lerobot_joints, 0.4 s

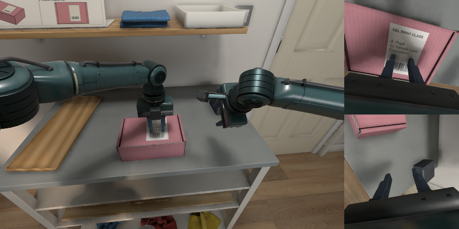R joints 86 57 -83 124 54 -81 -20, 497 -215 982, 61 -2 -79, 79 -2 62, 50. L joints 99 1 -111 60 109 -77 53, 540 -17 908, 1 0 -100, -3 -100 0, 30. Torso joints 360. Base. Head -8 38. Camera 113 -12 1301, 78 -11 -61, -14 -99 0
{"right_j1.pos": 85.8, "right_j2.pos": 57.0, "right_j3.pos": -83.1, "right_j4.pos": 124.0, "right_j5.pos": 54.5, "right_j6.pos": -80.6, "right_j7.pos": -19.9, "right_grip.pos": 45, "left_j1.pos": 99.1, "left_j2.pos": 0.6, "left_j3.pos": -111.3, "left_j4.pos": 59.8, "left_j5.pos": 108.7, "left_j6.pos": -76.6, "left_j7.pos": 53.5, "left_grip.pos": 28, "t1.pos": 360.4, "forward.pos": 0.0, "left.pos": 0.0, "turn_left.pos": 0.0, "pan.pos": -7.9, "tilt.pos": 38.0}

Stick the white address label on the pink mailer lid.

{"right_j1.pos": 85.8, "right_j2.pos": 56.9, "right_j3.pos": -83.1, "right_j4.pos": 124.0, "right_j5.pos": 54.5, "right_j6.pos": -80.8, "right_j7.pos": -19.8, "right_grip.pos": 45, "left_j1.pos": 100.7, "left_j2.pos": 2.4, "left_j3.pos": -110.3, "left_j4.pos": 64.9, "left_j5.pos": 108.7, "left_j6.pos": -77.3, "left_j7.pos": 56.5, "left_grip.pos": 28, "t1.pos": 359.8, "forward.pos": 0.2, "left.pos": -0.1, "turn_left.pos": 0.0, "pan.pos": -7.9, "tilt.pos": 38.0}
